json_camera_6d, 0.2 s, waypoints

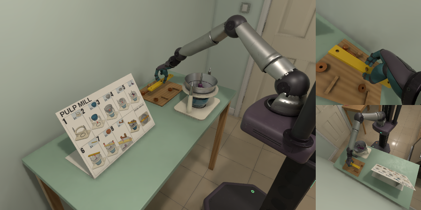R 22 -160 1374, -5 82 57, -82 -36 44, 27, tips 15 25 124, 24 67 125, 6 67 125, -10 42 56, -22 42 51. Base. Camera 719, 1 -83 -56
{"arm": {"position": [0.022, -0.160, 1.374], "rotation": [-0.569, 0.451, -0.687, -0.821, -0.359, 0.445], "gripper": 0.027, "thumb": [0.015, 0.025, 0.124], "index": [0.024, 0.067, 0.125], "middle": [0.006, 0.067, 0.125], "ring": [-0.010, 0.042, 0.056], "little": [-0.022, 0.042, 0.051]}, "base": [0.000, 0.000, 0.000]}

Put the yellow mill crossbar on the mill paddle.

{"arm": {"position": [0.046, -0.186, 1.337], "rotation": [-0.570, 0.451, -0.687, -0.820, -0.360, 0.444], "gripper": 0.012, "thumb": [0.017, 0.047, 0.117], "index": [0.023, 0.056, 0.122], "middle": [0.006, 0.057, 0.121], "ring": [-0.011, 0.043, 0.055], "little": [-0.022, 0.042, 0.051]}, "base": [0.000, 0.000, 0.000]}
